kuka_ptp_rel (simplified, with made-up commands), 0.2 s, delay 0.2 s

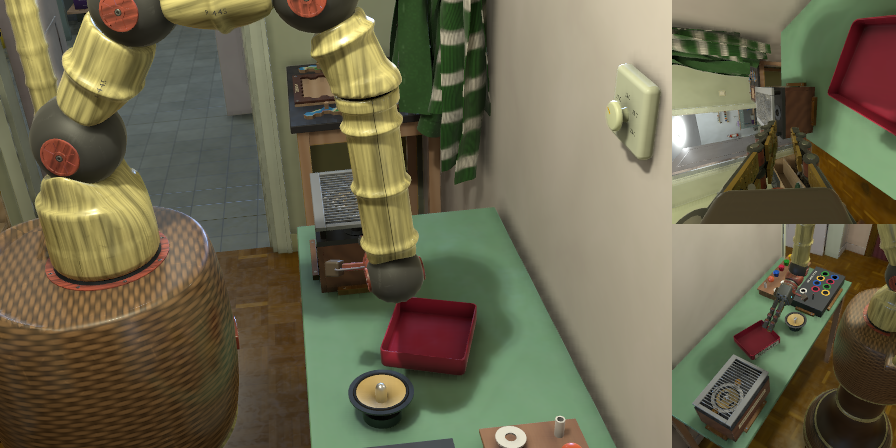R joints 22 33 44 98 73 67 -85, 462 91 195, 11 90 -42, -3 -42 -91, 22. Torso joints 371. Base. Camera 187 -1089 956, 15 85 -50, 97 -22 -7

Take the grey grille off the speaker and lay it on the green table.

PTP_REL {A1 -3.67, A2 6.09, A3 1.45, A4 -4.52, A5 4.63, A6 6.94, A7 -2.84}
